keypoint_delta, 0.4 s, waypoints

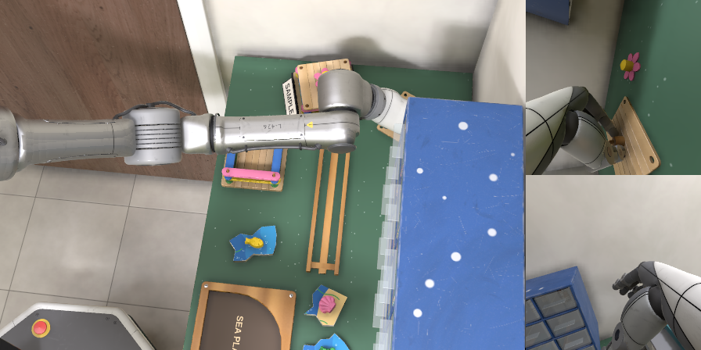R -61 951 99, 58 63 53, 76 -17 -63, 104, tips 9 -10 133, 25 112 135, 7 113 135, -11 113 131. L 202 1328 730, 31 80 51, -86 0 51, 5, tips 16 -36 134, 17 -66 135, 7 -47 80, -11 -43 71. Base. Camera 1348, -7 90 42, 100 7 0

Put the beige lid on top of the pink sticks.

R500500500501501500501500500 L500495501505499497496499502t501490496i502512496m500500496r500500497 B500500500
